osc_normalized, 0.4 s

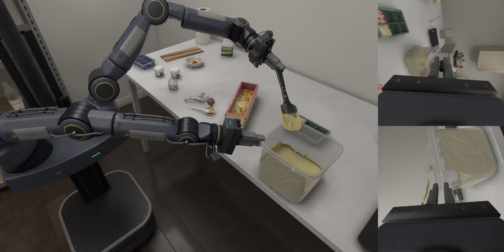R 617 464 158, 63 76 -17, -12 -12 -98, 13. L 506 681 281, 94 -3 -34, 32 -22 92, 9. Camera 873 6 654, -60 45 -66, 62 78 -3

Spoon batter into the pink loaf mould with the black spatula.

[0.002, 0.001, 0.000, 0.000, 0.000, 0.000, 0.81, 0.463, -0.033, 0.020, 0.095, 0.098, -0.242, 1.00]
